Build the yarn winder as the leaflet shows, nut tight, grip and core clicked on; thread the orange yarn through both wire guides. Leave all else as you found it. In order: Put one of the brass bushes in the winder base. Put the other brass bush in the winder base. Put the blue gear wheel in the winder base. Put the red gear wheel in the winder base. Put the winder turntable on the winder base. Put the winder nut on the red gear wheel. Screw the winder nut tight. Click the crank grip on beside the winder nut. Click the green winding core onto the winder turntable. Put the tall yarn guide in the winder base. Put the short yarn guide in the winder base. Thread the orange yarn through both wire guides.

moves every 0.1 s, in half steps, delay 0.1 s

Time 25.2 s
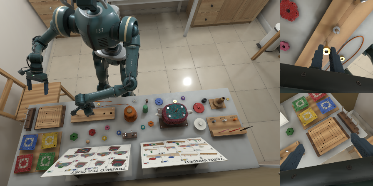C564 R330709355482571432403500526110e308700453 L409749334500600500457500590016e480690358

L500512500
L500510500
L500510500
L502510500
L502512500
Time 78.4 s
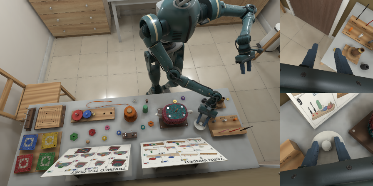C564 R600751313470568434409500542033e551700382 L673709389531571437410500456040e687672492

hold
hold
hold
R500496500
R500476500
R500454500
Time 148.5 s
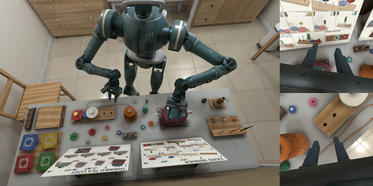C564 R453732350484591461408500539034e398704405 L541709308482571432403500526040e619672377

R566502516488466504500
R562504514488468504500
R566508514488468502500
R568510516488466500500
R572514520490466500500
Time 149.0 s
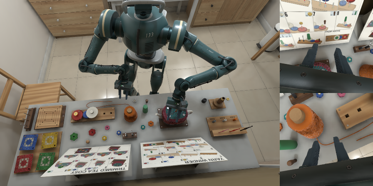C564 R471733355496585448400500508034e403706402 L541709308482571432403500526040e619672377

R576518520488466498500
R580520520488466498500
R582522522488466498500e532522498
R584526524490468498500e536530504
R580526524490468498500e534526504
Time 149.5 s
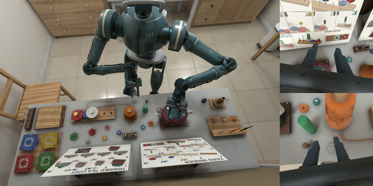C564 R492738361515579440403501476034e412711401 L541709308482571432403500526040e619673377

R566522518490472498500
R548516514492478498500
R526510508496488498500
hold
R500500500
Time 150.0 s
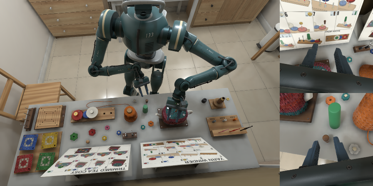C564 R506742365528574439409500458034e416714401 L541709308482571432403500526040e619673377

hold
R502502498
R508514484
R516528470
R518536468500498500500
R514538476
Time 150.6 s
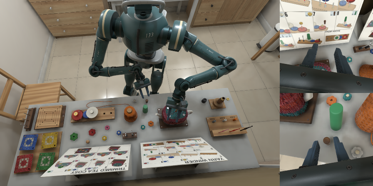C564 R508746361528574439409500458034e418714400 L541709308482571432403500526040e619673377

R506536486
R504532494
R502520498
hold
hold
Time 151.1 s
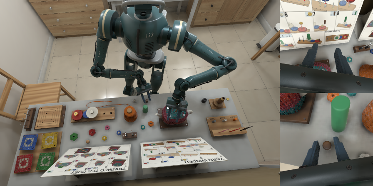C564 R510754358528574439409500458034e419715401 L541709308482571432403500526040e619673377

R500500500500500500466
hold
hold
hold
R500494500
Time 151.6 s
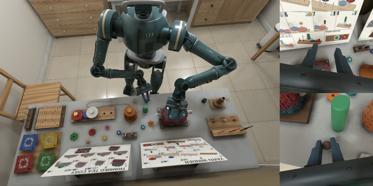C564 R510754358528574439409500458019e419715401 L541709308482571432403500526040e619673377

R500474500
R500454500
R500444500
R500446500
R500466500
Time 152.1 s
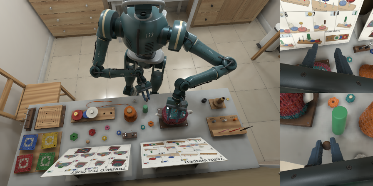C564 R510744358529574439410500457019e419712397 L541709308482571432403500526040e619673377

hold
hold
hold
R474494496500506500500
R444488492500514500500
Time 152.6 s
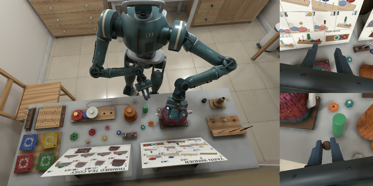C564 R508741358527574439409500459019e418711397 L541709308482571432403500526040e619673377

R416482488500520500500
R400478484500524500500e436488530
R392474484500528500500
R392476486500528500500
R392478484500528500500
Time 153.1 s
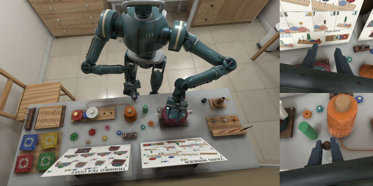C564 R481735353513574434402500481019e401707405 L541709308482571432403500526040e619673377

R392480484500526500500
R390482484500526500500
R390484484500528500500
R390486486500528500500
R388490486498528500500
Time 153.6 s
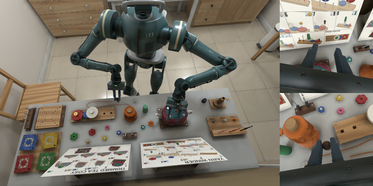C564 R451731349496575434400501506019e385698417 L541709308482571432403500526040e619673377

R388492486498526502500
R390496488500526502500
R390498486500526500500
R388500486500524500500
R390504488500522500500
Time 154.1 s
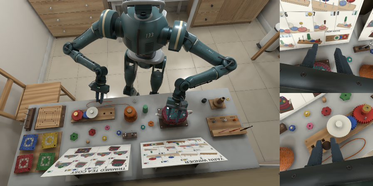C564 R420730345480574436405500530019e375688430 L541709308482571432403500526040e619673377

R392508488500524500500
R390516488500528502500
R396524490500530502500
R416528492500526502500
R442526494500520502500
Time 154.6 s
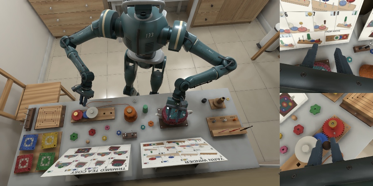C564 R393735341465574443415500552019e372684436 L541709308482571432403500526040e619673377

R468516498500512500500
hold
hold
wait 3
R502500498
hold
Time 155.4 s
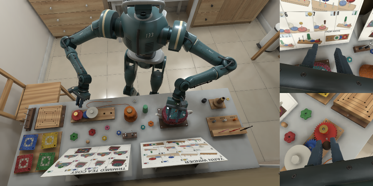C564 R389737341462574445418500557019e373685436 L541709308482571432403500526040e619673377

hold
hold
R498500498
R496500494
R494500492500500502500
R494500490
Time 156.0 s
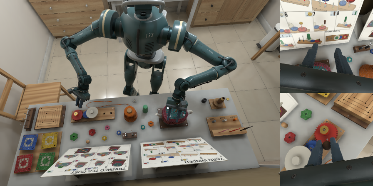C564 R388737340461574445418499557019e373685435 L541709308482571432403500526040e619673377

R494500490
R494500490498500500500
R494500490
R496502492
R496502492
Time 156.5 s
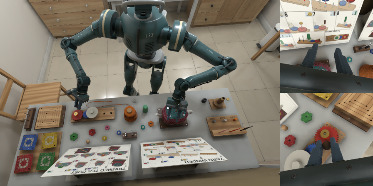C564 R387738337461574445418499557019e373686434 L541709308482571432403500526040e619673377

R494504492
R494506492
R494508492
R494508492
R496506494
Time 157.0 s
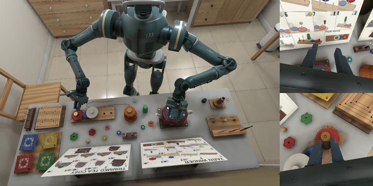C564 R385739335461574445418499557019e374687432 L541709308482571432403500526040e619673377

R498508496
R498510498
R500512500
R500512500
R500512500
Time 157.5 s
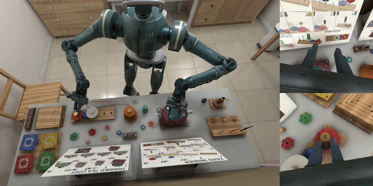C564 R385742334461574445418499557019e374688432 L541709308482571432403500526040e619673377

R500510500
R500510500500500502500
R500512500
R500512502
R500512502
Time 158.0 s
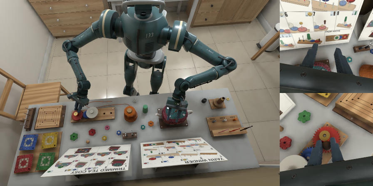C564 R385744334460573444418499557019e375689432 L541709308482571432403500526040e619673377

R500516502
R500522502
R500524500
R500530500
R500534500
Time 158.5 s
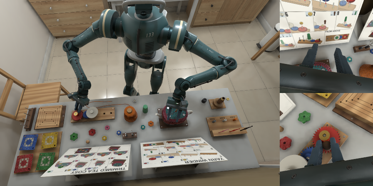C564 R385745334459572443418499557020e375690432 L542709308482571432403500526040e619673377

R500532502
hold
hold
R500508502502500498500
R500494502500500500500
R500490500500500502500
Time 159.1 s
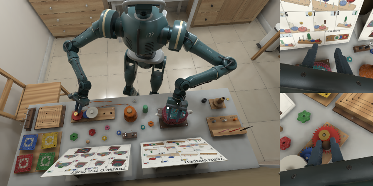C564 R385746334460572443418499557019e375690432 L541709308482571432403500526040e619673377

hold
hold
hold
R502496502
R500498502500500502514
R500500502
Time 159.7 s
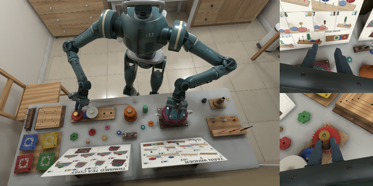C564 R385745334459571443418498557023e375690432 L541709308482571432403500526040e619673377

R502500502500500500500
hold
R502496500
R510480506
R522464514500498500518
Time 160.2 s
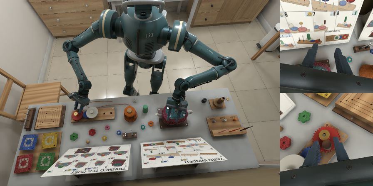C564 R386744335459571443418498557033e375689432 L541709308482571432403500526040e619673377

R552462516500490500500
R580472516500480500500
R600486514500474500500
R608498512500472498500
R612502512500472498500
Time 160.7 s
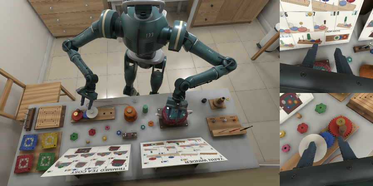C564 R407737339470571436409499541051e375690432 L541709308482571432403500526040e619673377

R614502512500470498500
R614502512500470500500
R614502512500470500500
R612502514500472500500
R612502514500472498500
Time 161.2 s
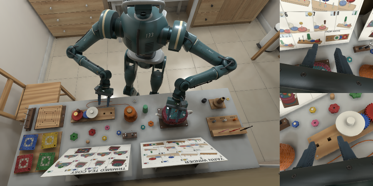C564 R439737343489571431401499514051e382698424 L541709308482571432403500526040e619673377

R612502514502470498500
R612502512502470500500
R612502514500472500500
R614502514500474500500
R612504514500476500500
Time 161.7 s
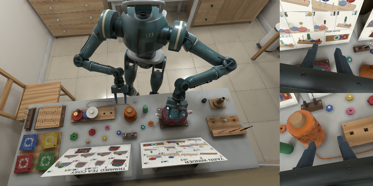C564 R470737348508571431401500488051e394706412 L541709308482571432403500526040e619673377

R612510514500474500500
R610520516500470500500
R602526516500468500500
R584528514502472498500
R560526510502478498500
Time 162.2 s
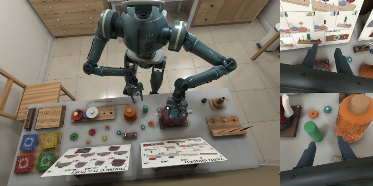C564 R498743352526572435407499462051e410711402 L541709308482571432403500526040e619673377

R528518504500488500500
R508506502
hold
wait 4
R498500498
hold
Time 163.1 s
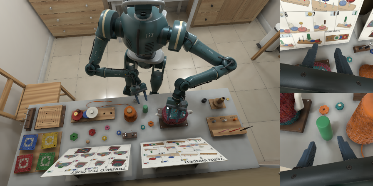C564 R501745353529571437410499457051e411712402 L541709308482571432403500526040e619673377

hold
hold
R508508482
R516516464502500500500
R518518460
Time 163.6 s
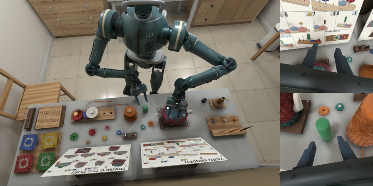C564 R503746349529572437409500457051e413711400 L541709308482571432403500526040e619673377

R518518462
R516514466
R512512472
R508506486
R502502496
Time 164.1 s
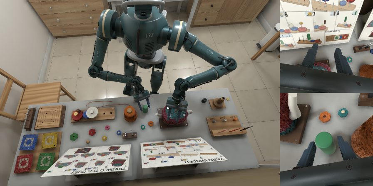C564 R507750341529572437410500457051e418711397 L541709308482571432403500526040e619673377

hold
R500500500500500498460
R500500500500500500460
R500500500500500500460
R500500500500500500461
hold
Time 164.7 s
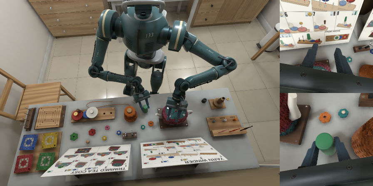C564 R507750341530572437410500457036e418711397 L541709308482571432403500526040e619673377

hold
R500496500
R500476500
R500454500
R500442500
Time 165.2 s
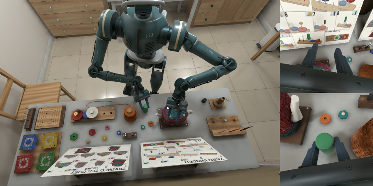C564 R507745341530572437410500457036e417709395 L541709308482571432403500526040e619673377

R502446500
R502466500
hold
hold
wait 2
R488488516500506500500
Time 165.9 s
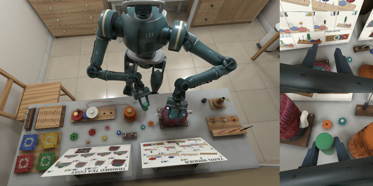C564 R507738341530572437410500457036e417706393 L541709308482571432403500526040e619673377

R472474534500512500500e486508516
R450464546500520500500
R432462548500526500500
R416466540500528500500
R404474530502528500500
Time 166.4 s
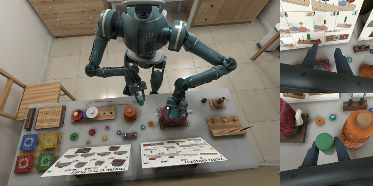C564 R494730351519572433404501473036e409707399 L541709308482571432403500526040e619673377

R398484516502526500500
R396490504500526502500
R394496496500528502500
R394498490500528500500
R396500482500526500500
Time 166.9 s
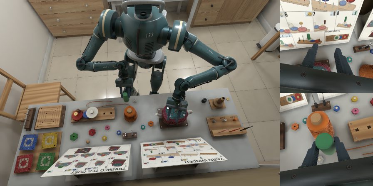C564 R466726353502573431400500498036e392702410 L541709308482571432403500526040e619673377

R396500478500526500500
R398500476500526500500e460476544
R400500472500524500500e466476540
R400500468500522500500e468474536
R402498466500522500500
